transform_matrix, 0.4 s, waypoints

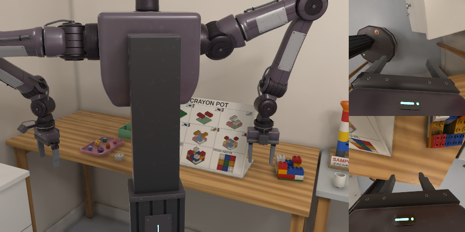R 67 -413 111, -1 0 -100, -32 -95 1, 64. L 232 367 95, 0 0 -100, 82 57 0, 110. Base. Camera -1033 104 663, 94 -16 -31, -17 -99 1
right matrix: 0.946 -0.324 -0.006 0.067 -0.324 -0.946 -0.004 -0.413 -0.004 0.006 -1.000 0.111; gripper: 0.064
left matrix: -0.570 0.822 -0.004 0.232 0.822 0.570 0.004 0.367 0.005 -0.001 -1.000 0.095; gripper: 0.110
base: 0.000 0.000 0.000

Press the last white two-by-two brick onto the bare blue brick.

right matrix: 0.947 -0.322 -0.003 0.108 -0.322 -0.947 0.000 -0.299 -0.003 0.002 -1.000 0.102
left matrix: -0.570 0.822 -0.004 0.232 0.821 0.570 0.005 0.367 0.007 -0.001 -1.000 0.095
